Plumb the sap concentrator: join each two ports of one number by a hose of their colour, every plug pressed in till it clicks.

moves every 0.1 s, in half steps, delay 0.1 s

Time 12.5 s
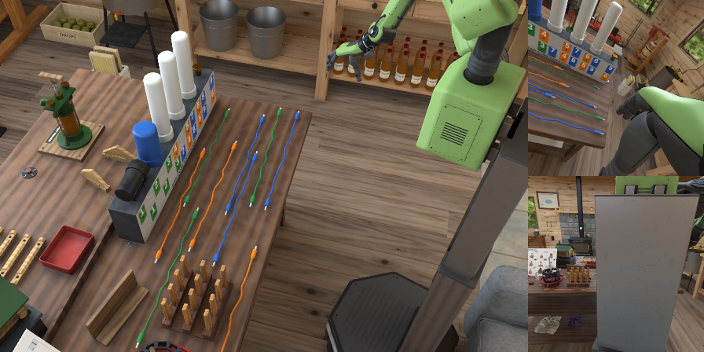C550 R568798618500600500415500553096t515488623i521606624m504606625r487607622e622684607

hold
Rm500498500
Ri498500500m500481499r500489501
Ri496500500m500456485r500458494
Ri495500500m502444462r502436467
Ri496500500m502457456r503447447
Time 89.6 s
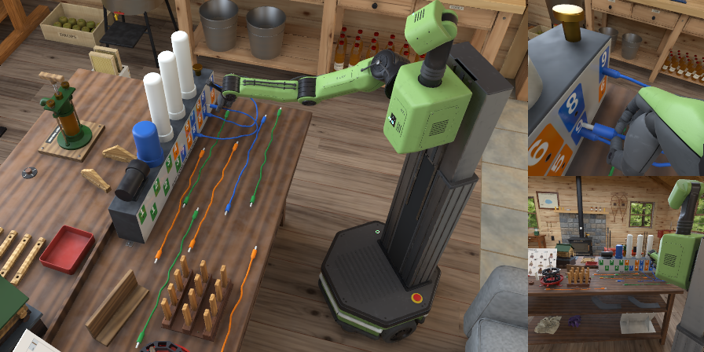C550 R453865642460591489526522594000t517537606i519554608m506546562r490543556e540821620

hold
hold
R499494502
R497488505
R498482507502500499500
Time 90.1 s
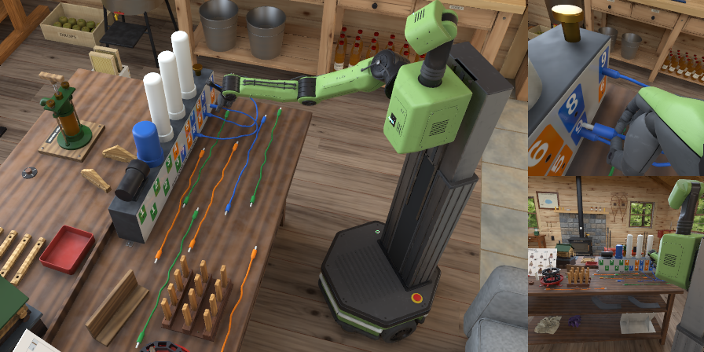C550 R453864643460591489526522594000t517537606i519554608m506545562r490543556e540820621

R498484507
R491490506500500500500
R487496506498500501500
R486498504498500501500
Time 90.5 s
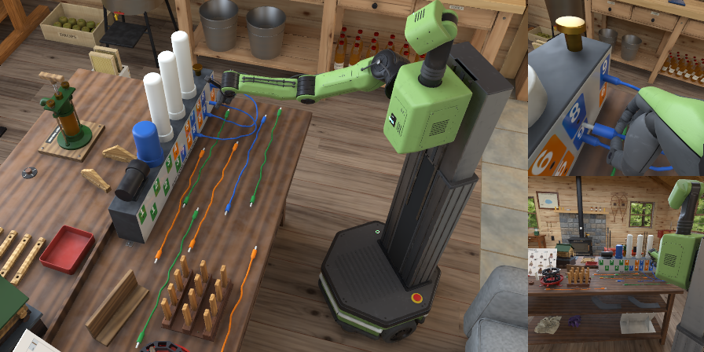C550 R452862644460591490526522594000t517537606i519554608m506545562r490543556e539819621

R488500503498500501500
R487496499498500501500
R487494497496500501500
R485494498i502492496
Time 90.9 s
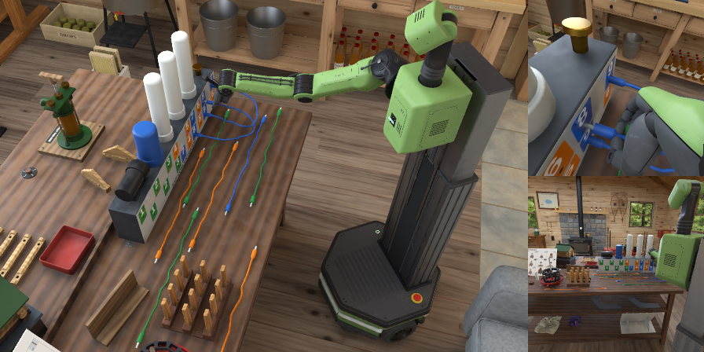C550 R449862644460591487526524594000t517537606i519554608m506545562r490543556e536816619

R482496501497500503500t502510495i502490494
Rt502512494i502488493
Rt502513493i502487492
Rt502514492i501485491
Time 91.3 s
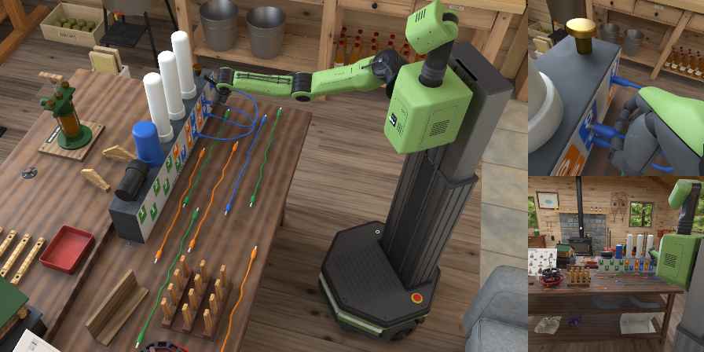C550 R448861644460590486526526593000t517537606i521555608m506545562r490543556e534814619

Rt503516491i502484490
hold
Rt503515491
R488496501498498501500
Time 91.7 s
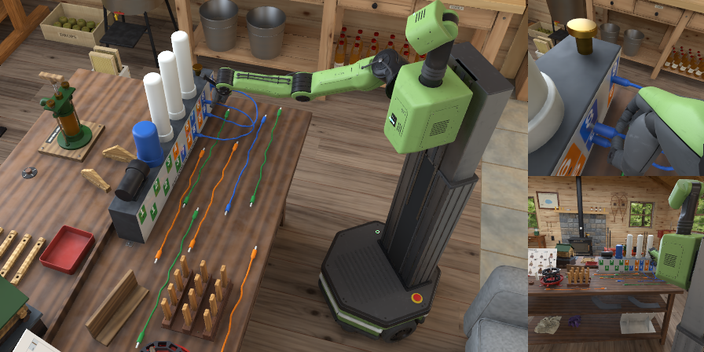C550 R447861644459590486526526593000t517537606i519555608m506545562r490543556e534814619

R484494500
R479496498497498503500
R477500498497500503500
R478502502497500503500
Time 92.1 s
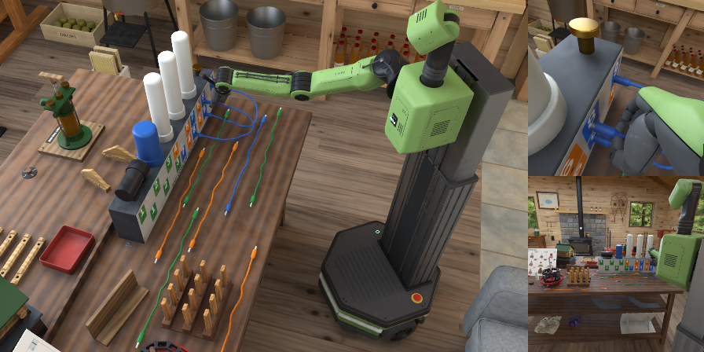C550 R447861644459590484526528592000t516538605i519555608m506545562r490543556e532812617

R479500508
hold
R486496502
hold
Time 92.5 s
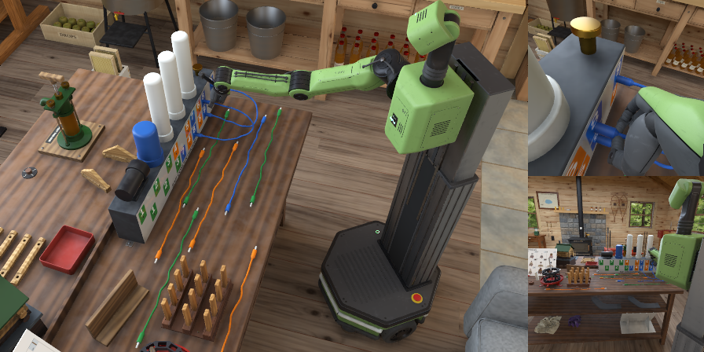C550 R446861644459590484526529592000t516538605i519555608m506545562r490543556e532811617

R484496500
hold
hold
R494496502502498501500t503513494i503487492m500499501r500500501
R502494501506498500500t502505497i501495496m500501503r500499504
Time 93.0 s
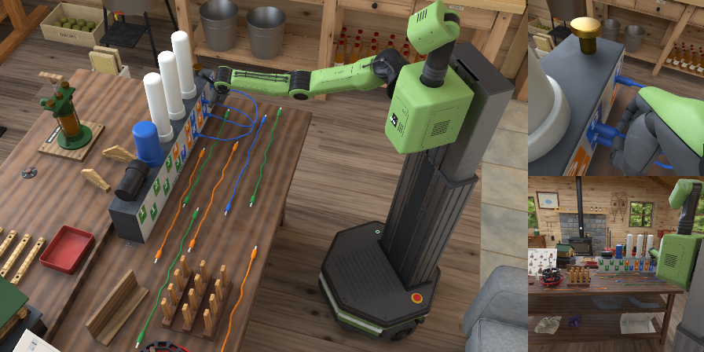C550 R446861644459590484526529592000t516538605i519555608m506545562r490543556e532811617

R508496500t502495502i500506499m500499509r500497507
R510498497504498499500t501492502i499509500m500499507r500499506
R512496497t501491502i499509500m500499505r500499506
R511494501501500498500t500495501m500500502r500500504
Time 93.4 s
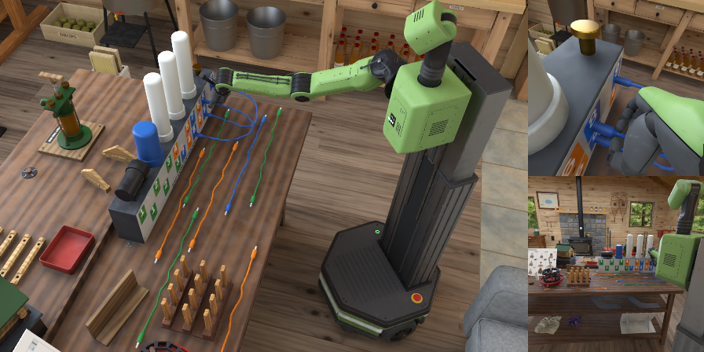C550 R447861644459590486525526593005t518532607i518561607m506544570r490541562e534814619

R510486506503500497500t500499499i500502500m500500502r500499503
R510474506m500499504
R515448500503502497500i500499500
R520426490505500496500
